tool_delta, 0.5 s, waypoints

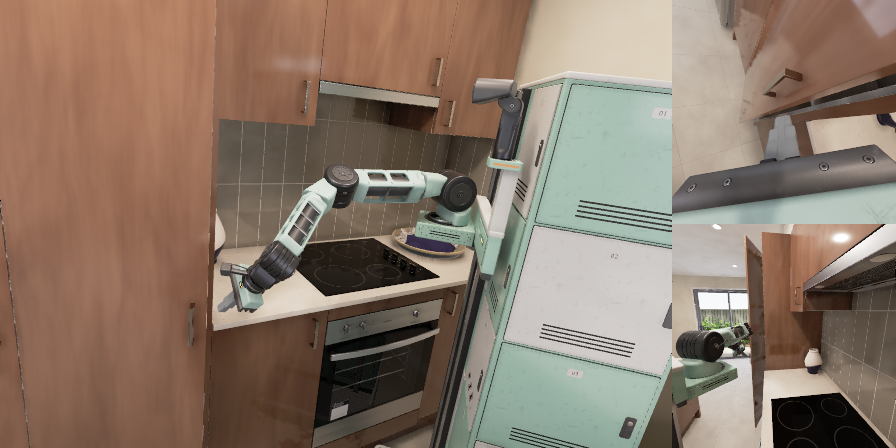R -227 554 968, -62 75 24, -40 -56 73, 0. Camera 1618, 3 29 96, 99 -12 0

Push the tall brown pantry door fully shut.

R593536486468511485501
